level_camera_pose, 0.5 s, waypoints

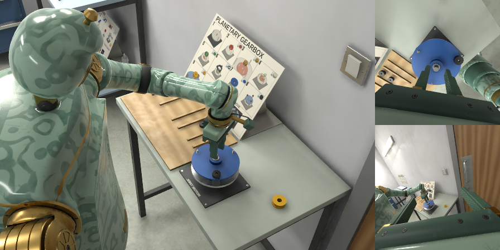R 140 549 267, 32 7 94, 94 6 -33, 110. L 94 922 868, 0 100 0, -53 0 -85, 35. Base. Camera 1867, 0 69 73, 100 0 0
R535637317532507594594506467110 L523731467500600500447500415035 B500500500

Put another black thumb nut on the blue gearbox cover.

L524733494499600501537501407035
